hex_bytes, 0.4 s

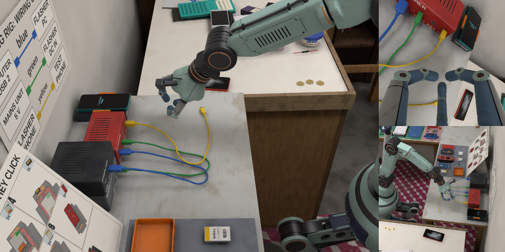R -85 653 804, -53 81 26, 11 -24 97, 16, tips 0 -16 133, 14 8 133, -14 8 133. Camera 1535, -3 67 74, 100 5 0

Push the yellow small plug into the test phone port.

55C93676F51761FC56E38800800800800800800800800800
